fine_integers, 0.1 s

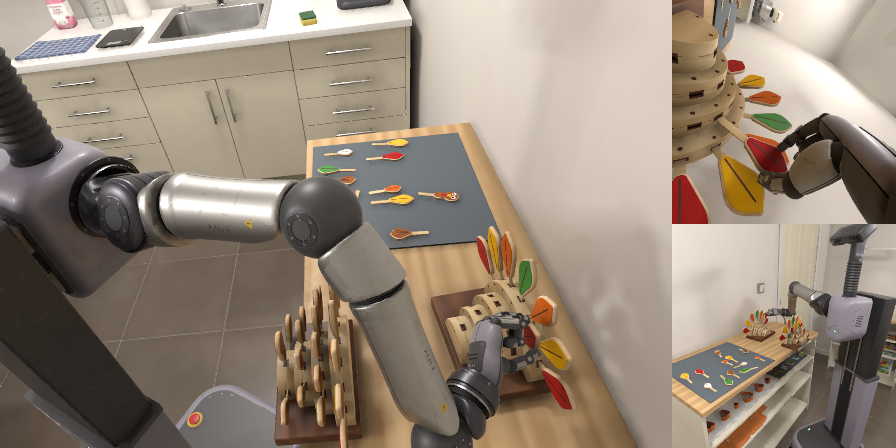R 210 -669 155, 70 -65 -30, 69 52 51, 19, tips 13 17 104, 12 60 105, 5 37 56, -9 35 50. Base. Camera -202 -658 712, 62 42 -67, 48 -87 -11
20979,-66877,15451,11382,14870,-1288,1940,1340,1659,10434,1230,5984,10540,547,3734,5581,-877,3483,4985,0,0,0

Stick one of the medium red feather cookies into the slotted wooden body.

21243,-66720,15011,11385,14871,-1281,430,1330,2295,10332,1269,5330,10421,549,3740,5517,-879,3481,4994,-5,-9,-4
